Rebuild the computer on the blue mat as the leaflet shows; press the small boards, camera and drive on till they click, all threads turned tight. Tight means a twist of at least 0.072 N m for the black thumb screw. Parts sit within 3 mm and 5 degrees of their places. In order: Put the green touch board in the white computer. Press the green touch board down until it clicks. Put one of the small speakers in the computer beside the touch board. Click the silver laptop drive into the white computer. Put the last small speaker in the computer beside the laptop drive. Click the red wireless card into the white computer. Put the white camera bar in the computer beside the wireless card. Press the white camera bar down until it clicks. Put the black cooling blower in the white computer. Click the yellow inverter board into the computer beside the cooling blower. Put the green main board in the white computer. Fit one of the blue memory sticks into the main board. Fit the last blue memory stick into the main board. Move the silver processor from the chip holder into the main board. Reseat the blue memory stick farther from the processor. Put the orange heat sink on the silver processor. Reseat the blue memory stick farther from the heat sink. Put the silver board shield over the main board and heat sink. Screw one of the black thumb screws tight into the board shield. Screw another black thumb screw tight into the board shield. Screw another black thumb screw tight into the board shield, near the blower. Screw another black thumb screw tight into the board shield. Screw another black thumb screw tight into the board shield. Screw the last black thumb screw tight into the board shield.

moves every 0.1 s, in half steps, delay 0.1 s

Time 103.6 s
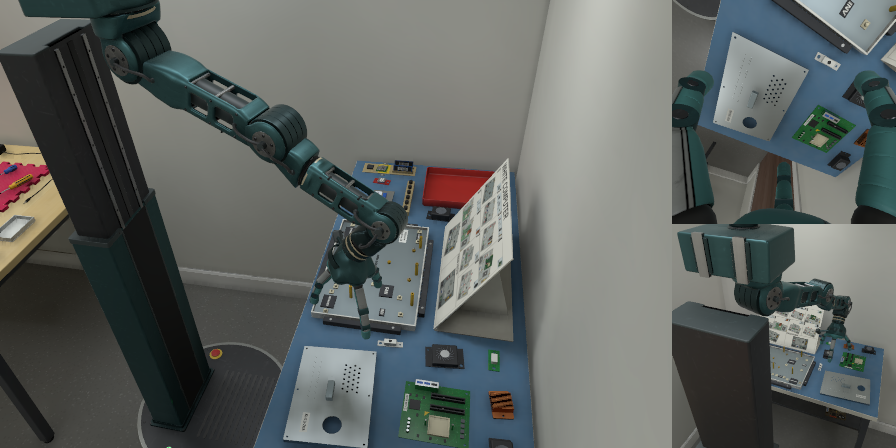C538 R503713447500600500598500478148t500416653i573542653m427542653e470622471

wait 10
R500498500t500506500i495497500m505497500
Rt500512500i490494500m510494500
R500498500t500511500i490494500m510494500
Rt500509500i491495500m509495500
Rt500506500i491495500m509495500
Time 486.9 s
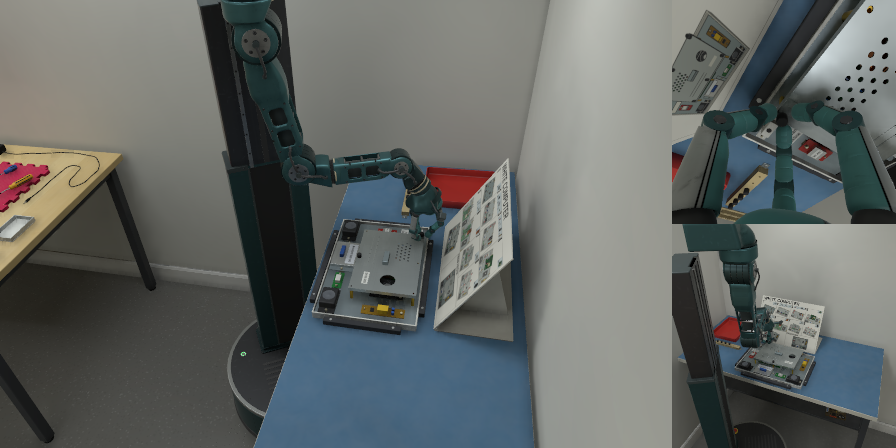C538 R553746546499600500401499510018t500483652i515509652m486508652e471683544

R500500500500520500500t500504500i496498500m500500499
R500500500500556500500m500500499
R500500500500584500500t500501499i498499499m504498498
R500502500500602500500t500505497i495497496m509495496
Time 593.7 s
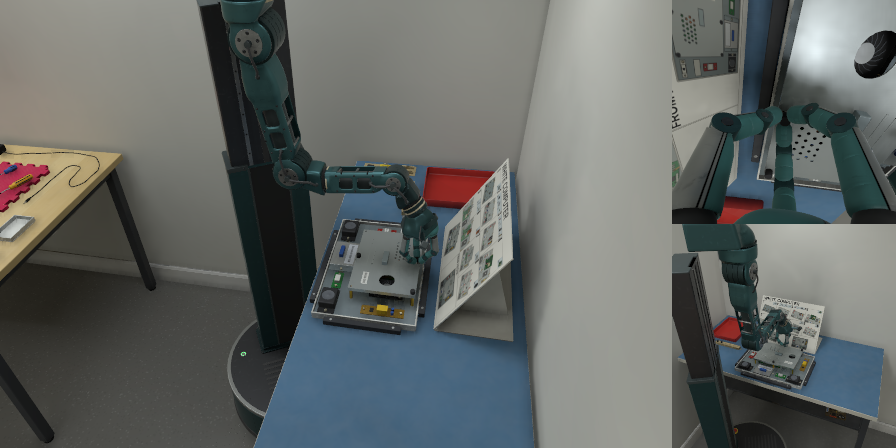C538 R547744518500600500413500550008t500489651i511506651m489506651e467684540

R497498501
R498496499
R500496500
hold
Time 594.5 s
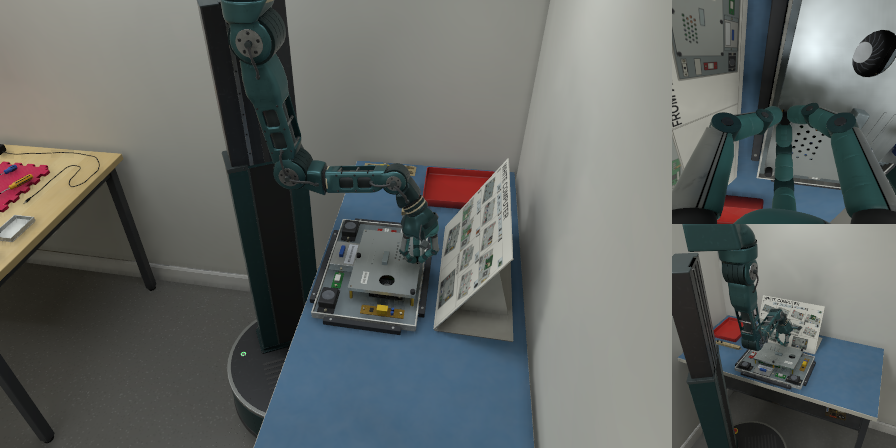C538 R547744518500600500413500550008t500489651i511506651m489506651e467684540

R501508498
R500508500
R500508500
hold
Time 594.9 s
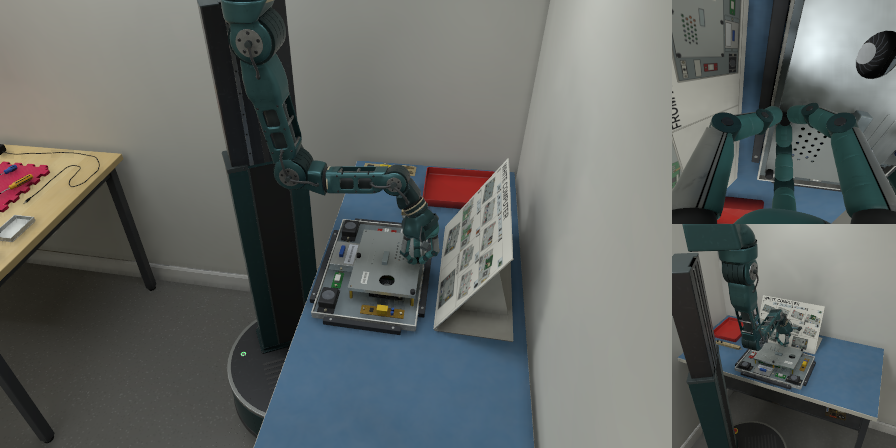C538 R547744518500600500413500550008t500489651i511506651m489506651e468684540

hold
R497490501
R497474501
R500476500
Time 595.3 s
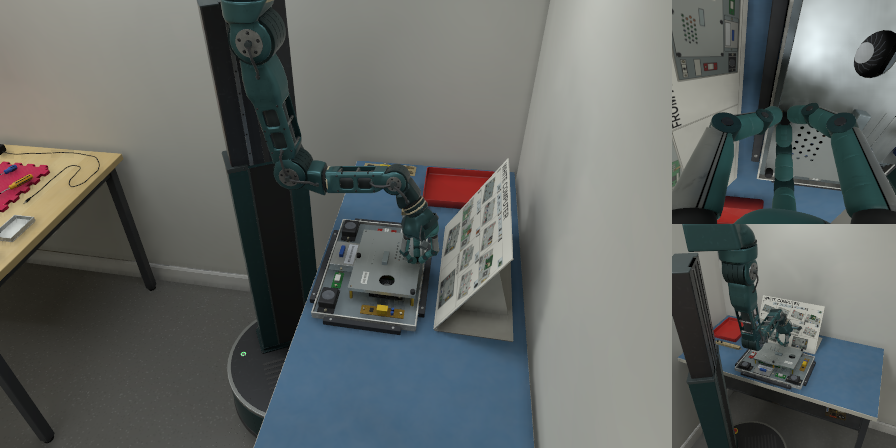C538 R547743518500600500413500550008t500489651i511506651m489506651e468684540

hold
hold
hold
R501508498498500499500
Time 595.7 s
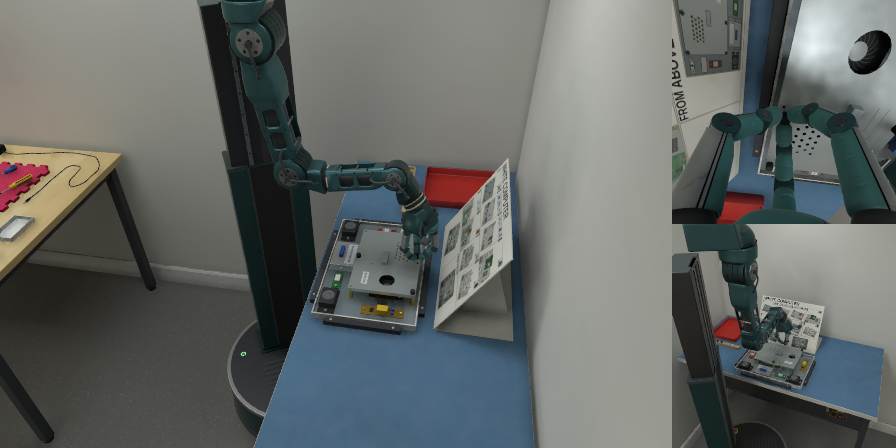C538 R547741518500600500413500550008t500489651i511506651m489506651e467684540

R501516498
R500518500
R500512500
R500508500
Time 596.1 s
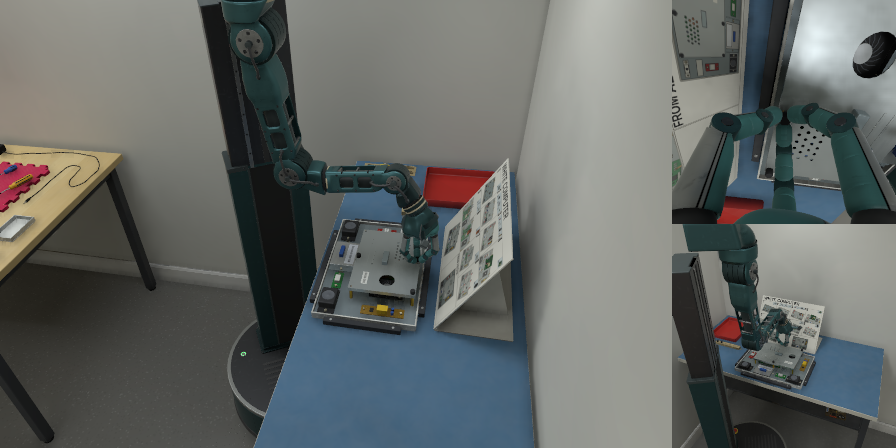C538 R547744517500600500413500550008t500489651i511506651m489506651e467684540

R500506500
hold
hold
R500500500
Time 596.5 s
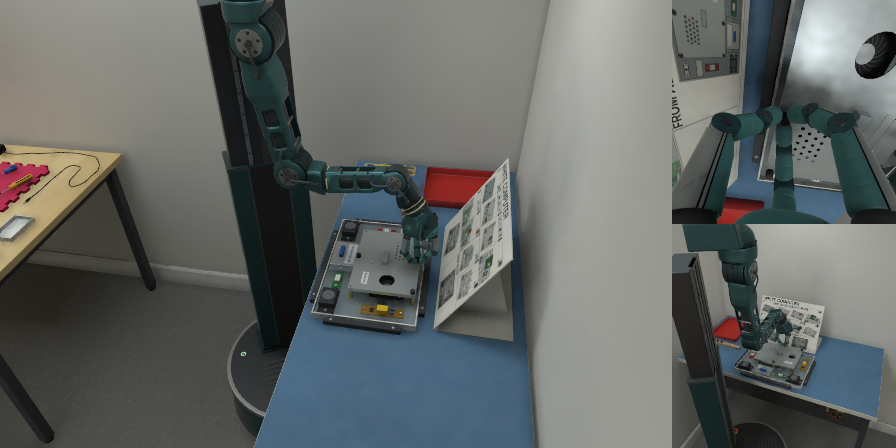C538 R547744517500600499413501550008t500489651i511506651m489506651e467684540

R500496500
R500494500
R498494499
R498496499
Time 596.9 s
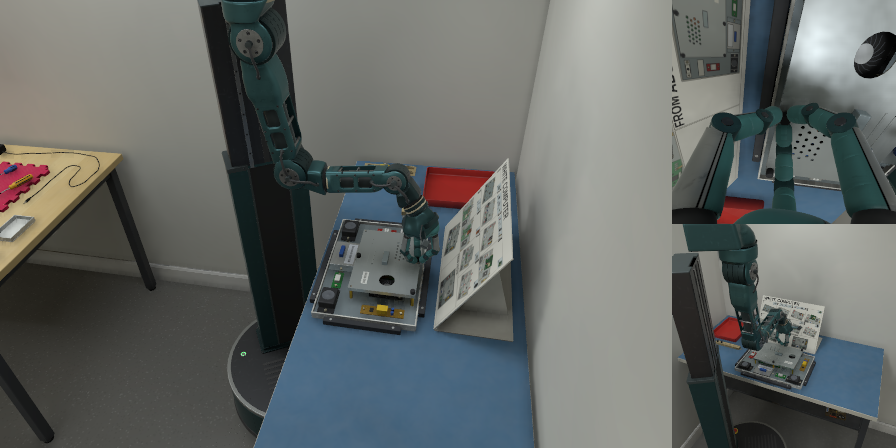C538 R547743517500600500413500550008t500489651i511506651m489506651e467684540

hold
R500500500
R500502500
R500506500
R500508500
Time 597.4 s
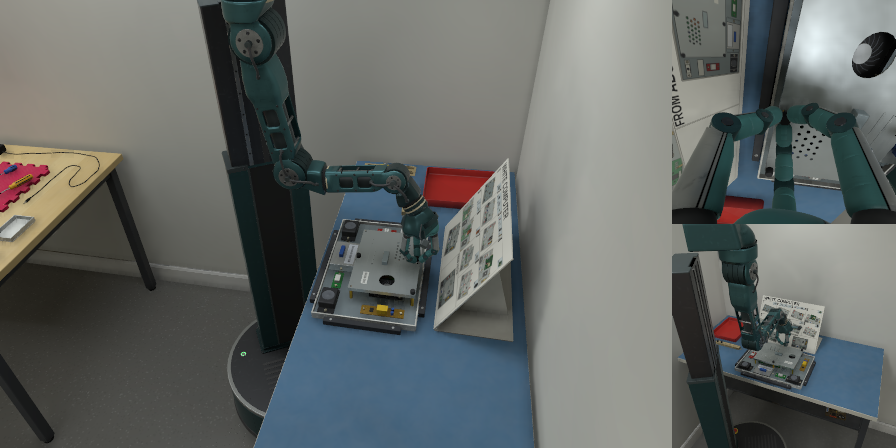C538 R547743517500600500413500550008t500489651i511507651m489506651e467684540

R500508500
R500506500
hold
hold
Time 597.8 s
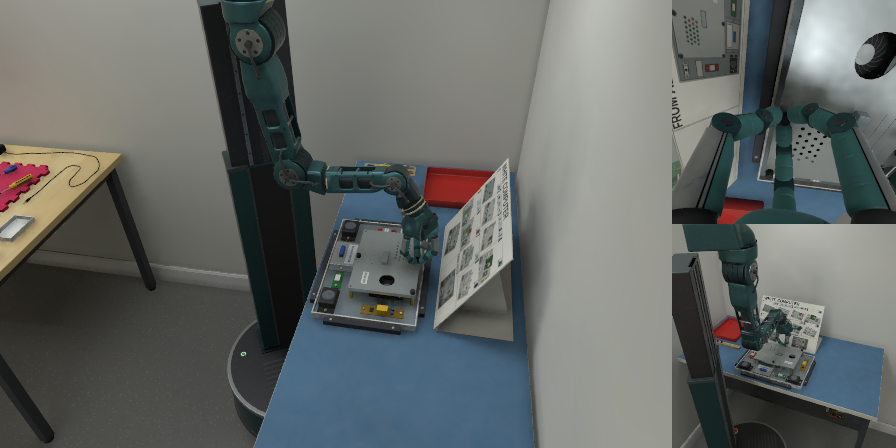C538 R547744517500600499413501550008t500489651i511506651m489506651e467684540

R498502499
R498496499i491496496
R500494500i491496496
R500494500i491496496
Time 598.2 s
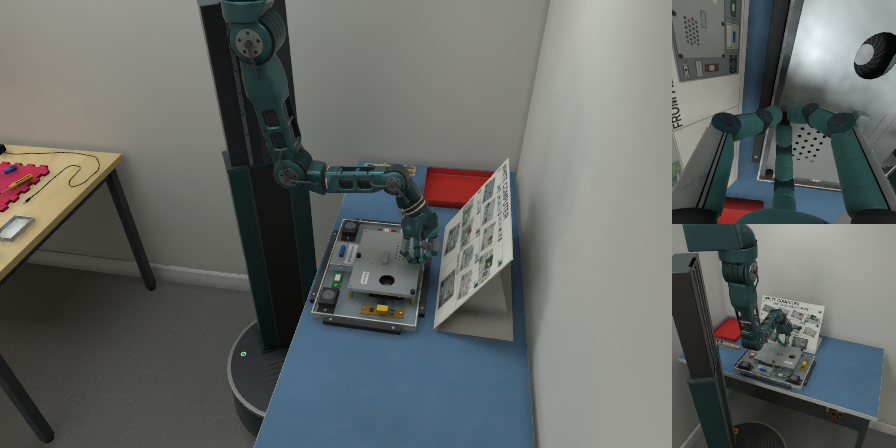C538 R547744517500600500413500550008t500489651i511507651m489506651e467684540

R502496501
hold
R502500501
R500502500i491496496
R500504500i491496496
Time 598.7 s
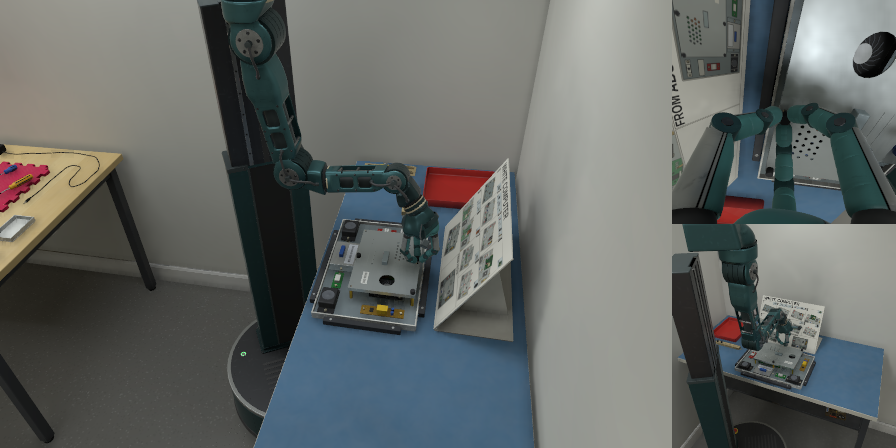C538 R547743517500600500413500550008t500489651i511507652m489506651e467684540

R500508500i491496496
R500508500i491496495
R500506500i491496495
Ri491496495
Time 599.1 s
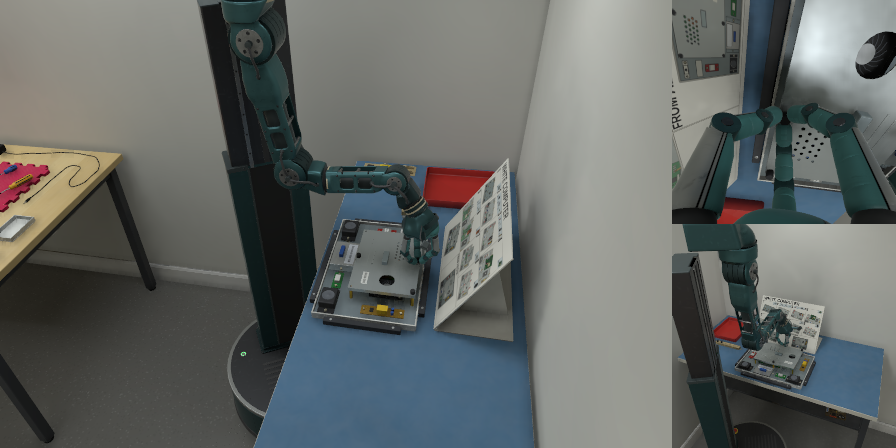C538 R548744517500600500413500550008t500489651i511506652m489506651e468684540

R500504500i491497496
Ri491497496
Ri491497496
Ri491497496
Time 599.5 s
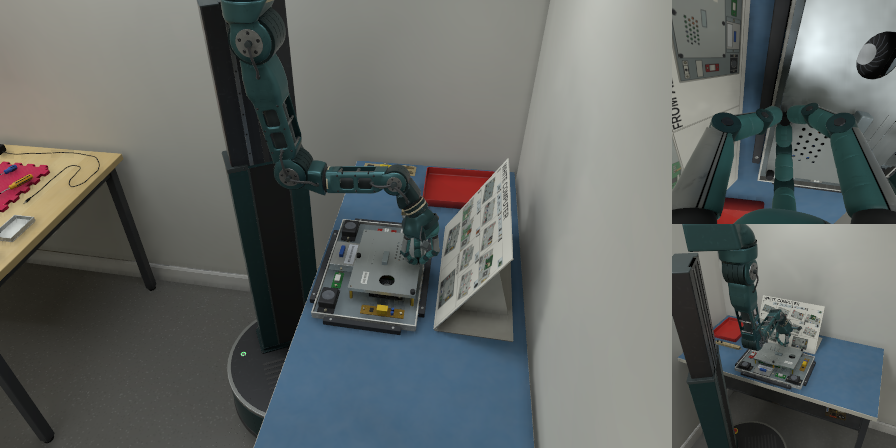C538 R548744517500600499413501550008t500489651i511506652m489506651e468684540

R498500499i491497496
R498494499i491497496
R500492500i491496496
R500492500i491496496
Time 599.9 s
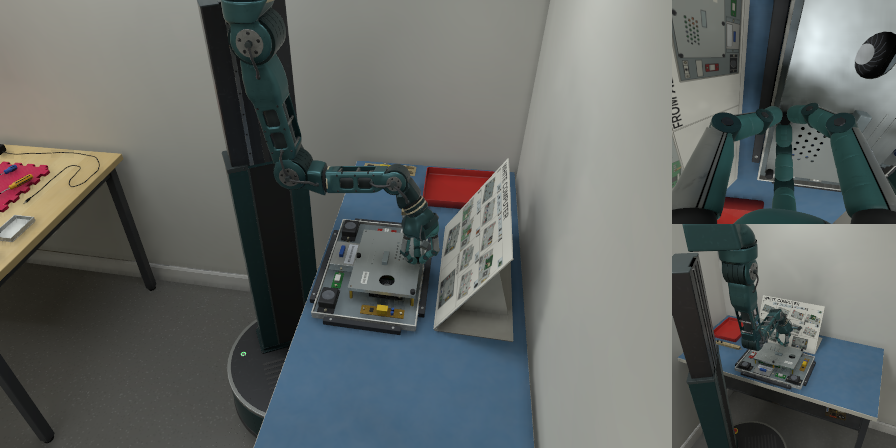C538 R547744517500600500413500550008t500489651i511507652m489506651e467684540

Ri491496495
R499498502i491496495
R499502502i491496495
Ri491497496
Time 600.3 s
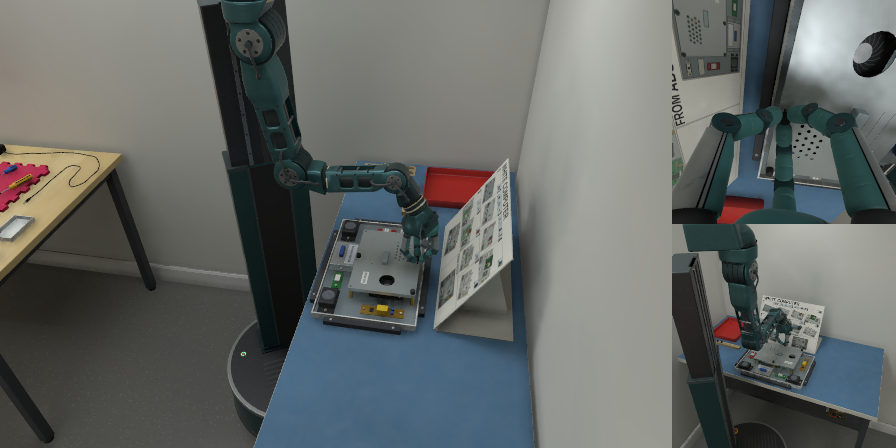C538 R547743518500600500413500550008t500489651i511506652m489506651e467684540

R500506500i491497496
R500508500i491497496
R500508500i491496495
R500506500i491496495
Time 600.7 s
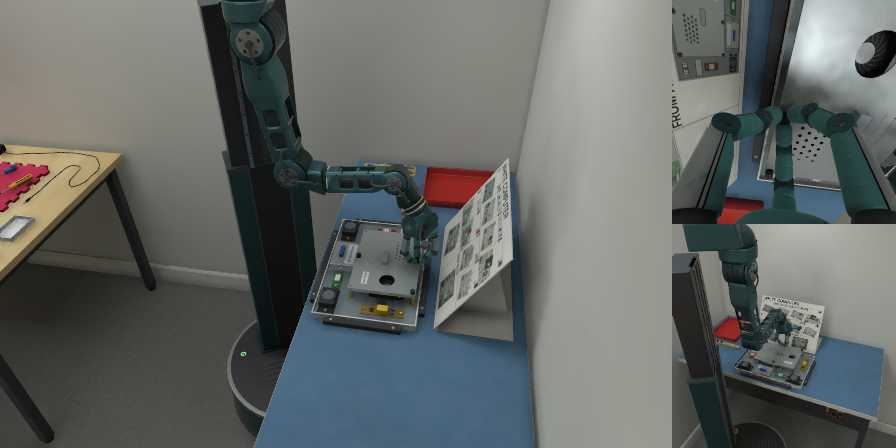C538 R547744518500600500413500550008t500489651i511507652m489506651e467684540

Ri491496495
R500502500i491497496
Ri491497496
Ri491497496
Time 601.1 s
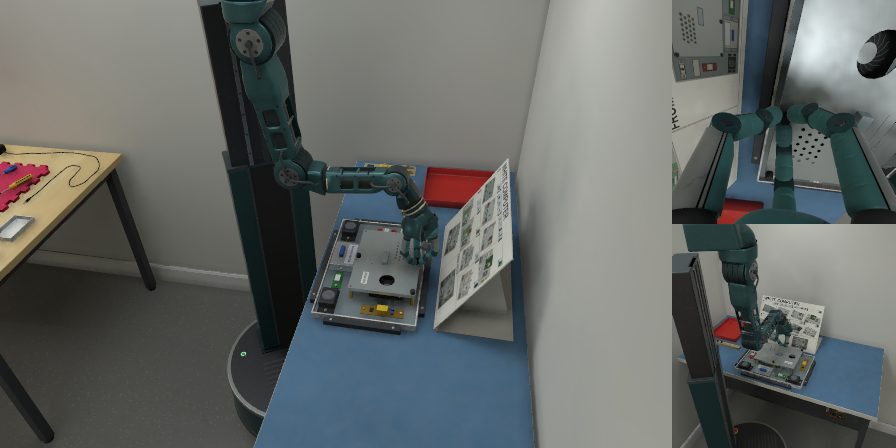C538 R547745518500600500413500550008t500489651i511506652m489506651e467684540

R498500499500502500500t500508496i489496494m511494494
R498502499500508500500t500509495i488495493m512493493
R498504499500520500500i488495493
R498504499500554500500i488495494
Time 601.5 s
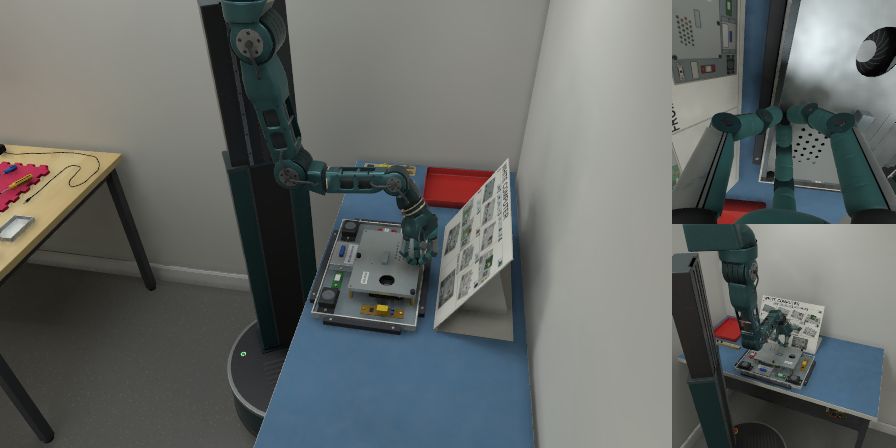C538 R547745518500600500415500553008t500489651i511506651m489506651e467684540

R498502499500586500500i489495494
R500502500500608500500i489495494
R500502500500618500500i489495494
R500502500500622500500i489495494
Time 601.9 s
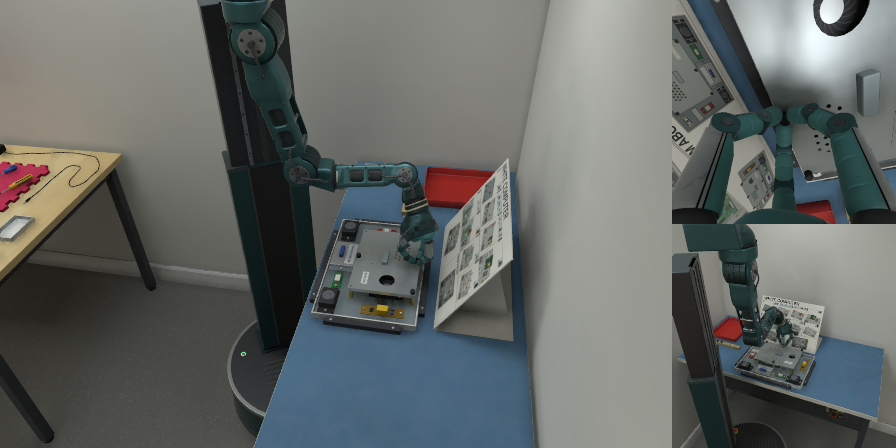C538 R547746518500600500461500592008t500489651i511506651m489506651e473683541

R500502500500624500500t500508496i490496495m511494494
R502500501502624501500t500503499i495498498m505497498
R502500501502622501500t500499500i500500501m499500500
R502502501501554503500t500499500i501500500
